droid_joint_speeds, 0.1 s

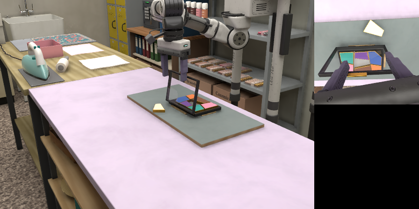R joints 10 111 -85 85 -68 96 58, 686 316 134, -1 1 -100, 32 -95 -2, 79. Torso joints 549. Camera 1139 1324 468, -33 -87 -37, -93 37 -3

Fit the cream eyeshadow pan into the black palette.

[-0.09, -0.06, -0.17, -0.33, -0.08, -0.04, 0.16, 0.28, 0.000]
